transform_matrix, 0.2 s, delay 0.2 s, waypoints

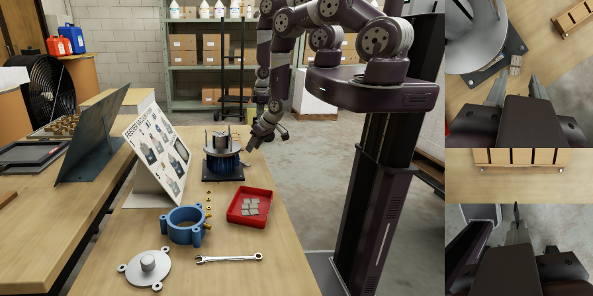R 265 -396 141, 1 0 -100, 20 -98 0, 3. L 335 -124 93, 36 -30 -89, -69 -73 -3, 42. Base. Camera 488 894 534, -2 -92 -40, -100 3 -1
right matrix: 0.980 0.201 0.006 0.265 0.201 -0.980 -0.001 -0.396 0.006 0.002 -1.000 0.141; gripper: 0.003
left matrix: 0.634 -0.686 0.358 0.335 -0.619 -0.727 -0.297 -0.124 0.464 -0.033 -0.885 0.093; gripper: 0.042
base: 0.000 0.000 0.000

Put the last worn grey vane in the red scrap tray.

right matrix: 0.980 0.201 0.006 0.265 0.201 -0.980 -0.002 -0.397 0.006 0.003 -1.000 0.142; gripper: 0.000
left matrix: 0.617 -0.678 0.399 0.336 -0.619 -0.731 -0.287 -0.125 0.486 -0.070 -0.871 0.084
